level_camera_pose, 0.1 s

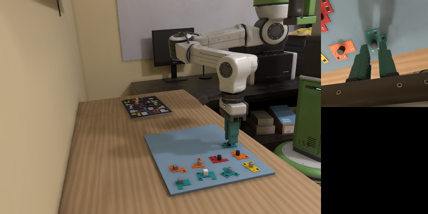R 205 366 753, 0 100 0, -14 0 99, 19. Base. Camera 404, -2 32 95, 100 6 0
R551592438500600500486500599019 B500500500

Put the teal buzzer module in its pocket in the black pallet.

R551594438500600500486500599019
